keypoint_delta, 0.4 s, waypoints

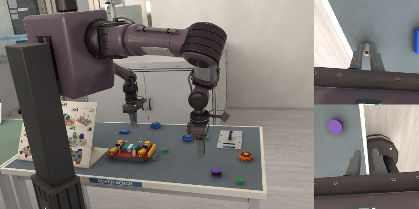R 115 530 984, 0 100 0, -28 0 -96, 22. L -196 658 1657, 0 100 0, -64 0 -77, 14. Base. Camera 1482, -3 32 95, 100 9 0

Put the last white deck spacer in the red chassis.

R501500500498501500498501500 L500420498509499511491499489 B500500500
